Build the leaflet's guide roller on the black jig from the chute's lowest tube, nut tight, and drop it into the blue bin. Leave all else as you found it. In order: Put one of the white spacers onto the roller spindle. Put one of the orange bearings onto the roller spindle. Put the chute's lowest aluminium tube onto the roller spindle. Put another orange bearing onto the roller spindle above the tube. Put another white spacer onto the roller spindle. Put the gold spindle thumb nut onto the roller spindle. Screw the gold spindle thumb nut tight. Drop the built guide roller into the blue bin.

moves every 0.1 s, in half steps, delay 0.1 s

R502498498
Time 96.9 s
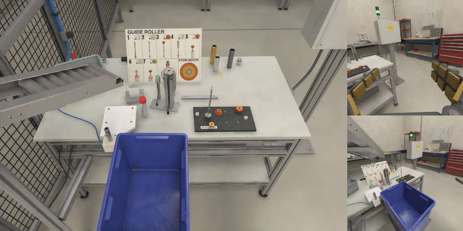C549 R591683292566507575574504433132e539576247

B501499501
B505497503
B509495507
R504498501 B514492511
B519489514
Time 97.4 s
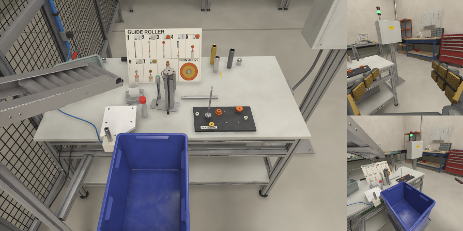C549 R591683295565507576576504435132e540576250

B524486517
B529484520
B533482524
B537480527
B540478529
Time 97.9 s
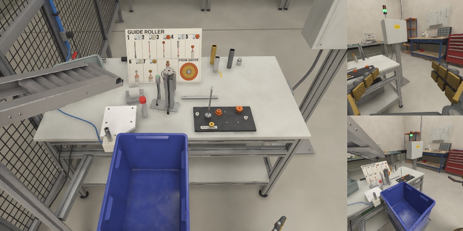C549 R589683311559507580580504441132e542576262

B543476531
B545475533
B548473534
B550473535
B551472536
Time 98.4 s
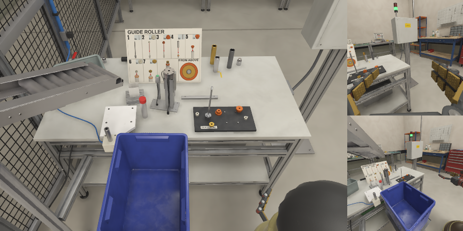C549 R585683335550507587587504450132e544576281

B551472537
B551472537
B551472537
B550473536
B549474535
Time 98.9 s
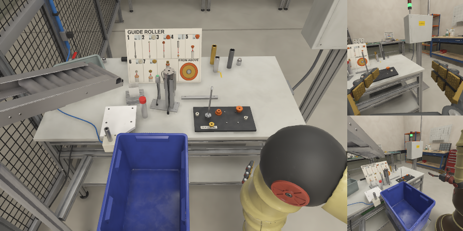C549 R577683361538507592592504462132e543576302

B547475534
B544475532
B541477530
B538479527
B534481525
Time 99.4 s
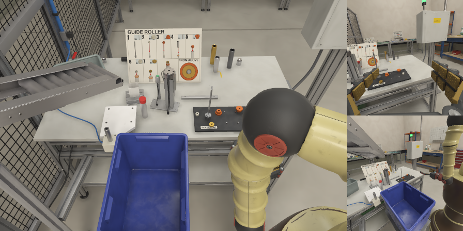C549 R568683383528507596596504472132e540576320

B530483522
B526485519
B521488515
B516491512
B512493509
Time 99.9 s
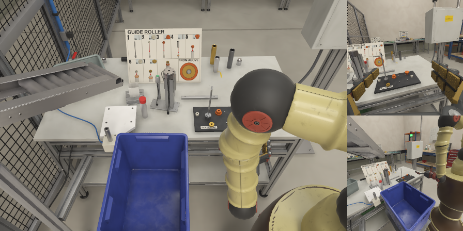C549 R561684394522507597598504478132e537576330

B507496505
hold
hold
hold
hold
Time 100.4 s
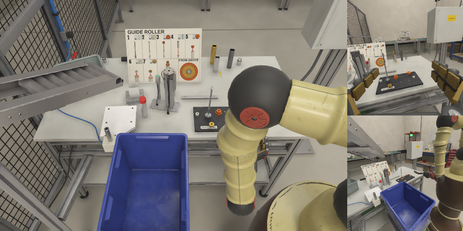C549 R560683396521507598598504479132e537576331

hold
R502476502500500500460
R499452506499504504460
R487438531497516517460
R472440562496532533500
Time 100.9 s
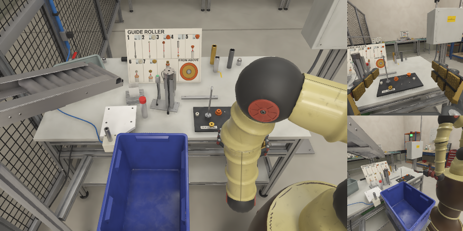C549 R559676398524509597597507475130e542567331

R457454591492548546460
R449468604491554552460
R446474609489556555460
R447476607489554555460
R447478603490554557460
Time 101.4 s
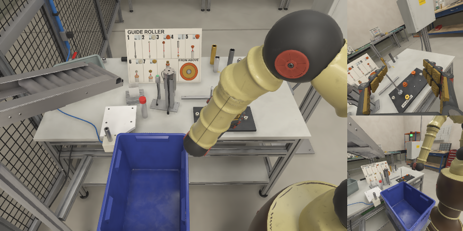C549 R547667424555533576565540436087e550554340

R450492598492554556460
R455530589491554554460
R462572576489554555462
R467598569489554555500
R467600567492554556500
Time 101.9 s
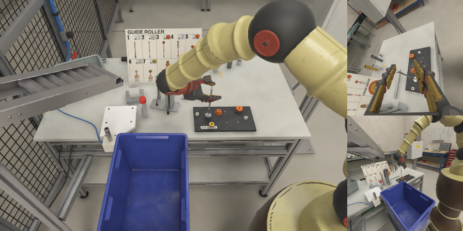C549 R536678446561567542503551414042e547562360

R467600565492552556500
R467598565492552556500
R467600565492554556500
R467600565492554556500
R467600565492554556500
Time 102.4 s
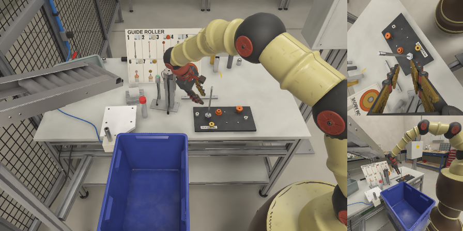C549 R527703464535593512443531424031e550580382

R468598560492554556500
R483594533492548550500
R502582502495536539500
R517554471498520523500
R523528457500508510500
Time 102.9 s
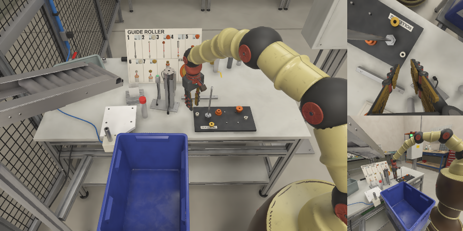C549 R524725471501600500414501450031e558593394

R517508467
R509504482
hold
hold
hold
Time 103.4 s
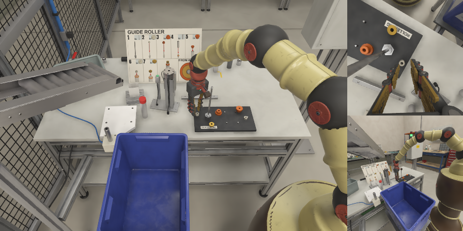C549 R525727467500600500413500450031e559592393

hold
hold
R503494495
R503492495
hold
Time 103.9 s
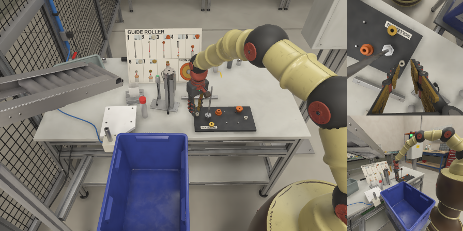C549 R526726467500600500413500450031e559591392

hold
hold
R509504503500490500500
R515512504500482500500
R517520503500484500500
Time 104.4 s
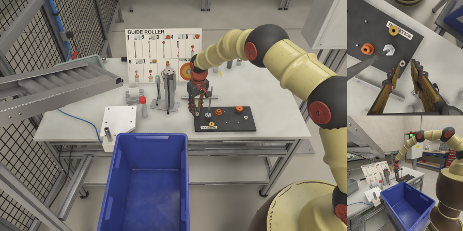C549 R527727467500600500417500445031e560592393

R510520500500490500500
R504518499
R502516498
hold
hold
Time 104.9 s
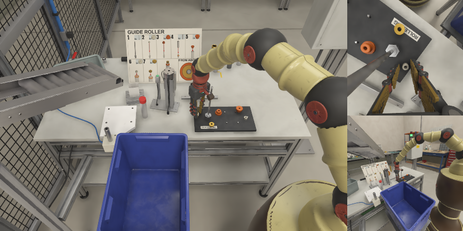C549 R528733468500600500419500441031e560595394

hold
R500496498500500500469
R500498498
hold
R502498498
hold
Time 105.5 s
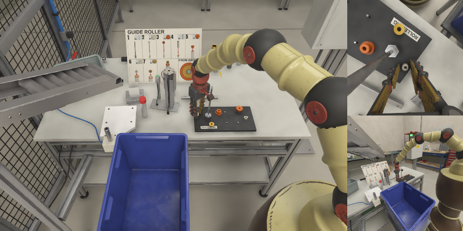C549 R528733468500600500419500441031e560595394

hold
hold
hold
hold
hold
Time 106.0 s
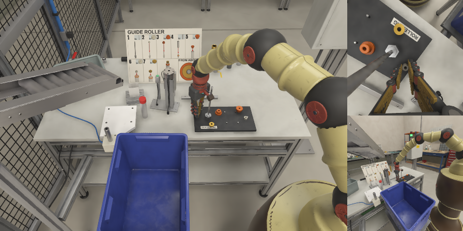C549 R528733468500600500419500441016e560595394

hold
hold
hold
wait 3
R500496500
hold
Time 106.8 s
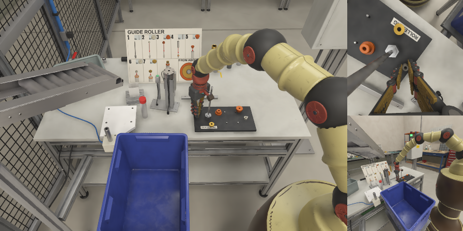C549 R528733468500600500419500441015e560595394

hold
R502498498
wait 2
R502474500
R504448501500506500500
R515416518500534500500
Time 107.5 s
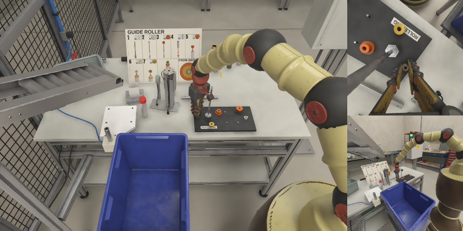C549 R528730468500600500419500441015e561592393

R532402531500564500500
R544392543500588500500
R552392542498600500500
R551388528498608498500
R554388509498608498500
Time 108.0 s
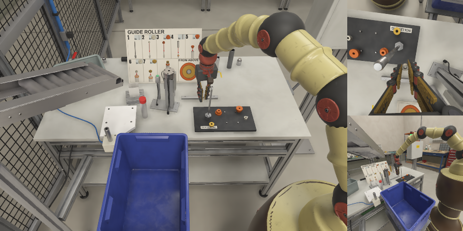C549 R538706476499600500400499503015e569579392

R552386485500608498500
R551390465500606498500
R536398449498600498500
R517414444498586498500
R488448453498556498500
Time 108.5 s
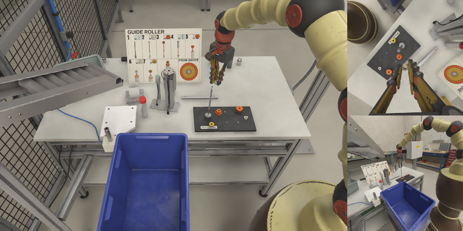C549 R549680469499600501441499581015e577559379

R470480465498524498500
R472498480
hold
hold
R504494497500500500500
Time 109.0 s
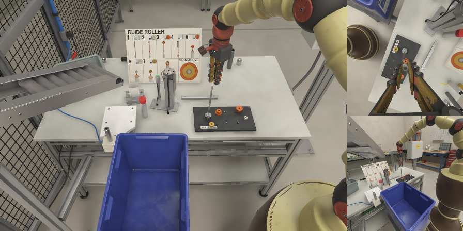C549 R544676464500600500456500590015e575557376

hold
hold
R497500496
R495502495
R494502491
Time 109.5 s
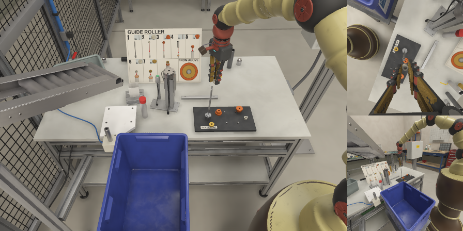C549 R544676464500600500456500590015e575557376

R494502489
R494502489
R494502491
R494504491
R494506491
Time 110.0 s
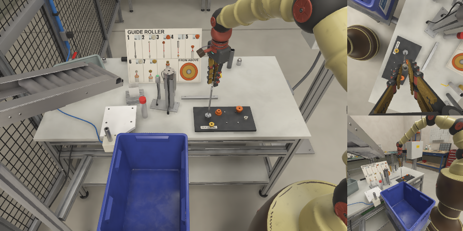C549 R543677462500600500456500590015e574557376

R495506493
R497506496
R502508498
R502510498
R502510498
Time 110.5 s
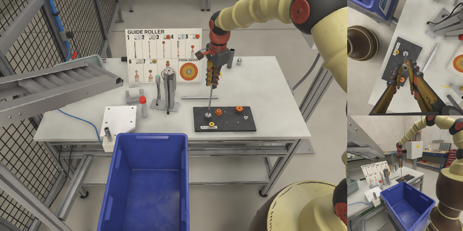C549 R542680461500600500456500590015e573558376

R502508498
R502506498
hold
hold
hold
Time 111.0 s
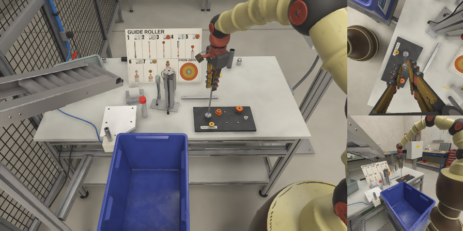C549 R542682461500600500456500590015e573559377

R500516498
R500540498
R501566496
R502578498
R502586498
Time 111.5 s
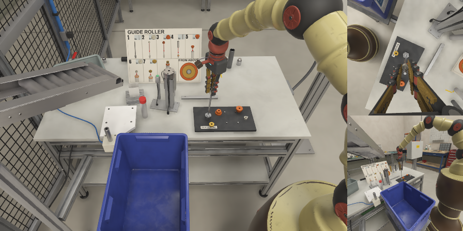C549 R542694461500600499456501590015e571565381

R503584495
R501568496
R501548496502500502526
R501524496
R502506498
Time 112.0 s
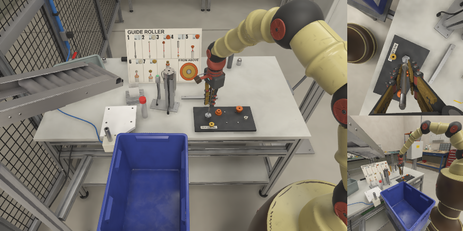C549 R542710461500600500456500590015e570573386

hold
hold
hold
hold
hold
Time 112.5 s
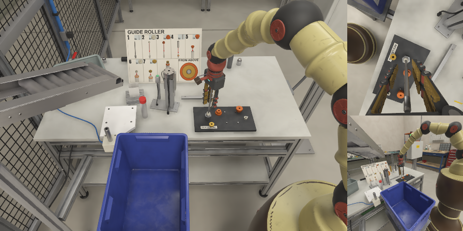C549 R542710461500600500456500590042e570573386

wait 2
R515492505
R533490515500502500495
R553496525500512500500
R564512531500526500500
R556540531500544498500
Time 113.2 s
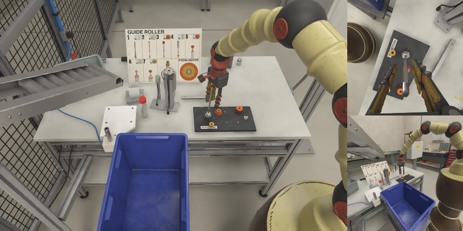C549 R549710465500600500461500592041e575574388

R539560524500556498500
R520560513500550498500
R514540508502536500500
R506516501504520499500
R504502497
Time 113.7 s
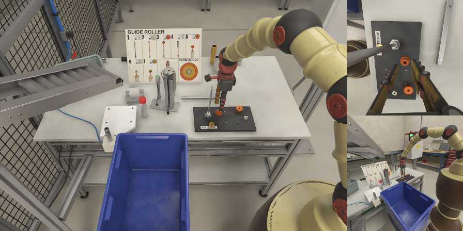C549 R557722470500600499498501600037e577583394

hold
hold
hold
hold
hold
